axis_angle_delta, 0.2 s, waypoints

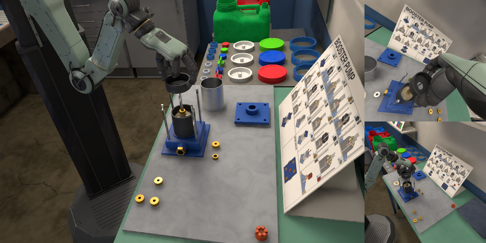R 419 283 1072, 0 0 -100, 83 56 0, 73, tips 19 10 149, 31 103 150, 8 103 150, -13 52 68. Base. Camera 1186 -53 1548, -73 31 -61, 48 87 -13

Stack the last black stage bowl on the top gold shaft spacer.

position: -0.1 0.1 -0.8; gripper: 5.9; thumb: 0.1 1.6 -0.1; index: -0.1 -0.8 0.0; middle: 0.0 -0.9 -0.1; ring: 0.0 -0.1 0.0
base: 0.0 0.0 0.0
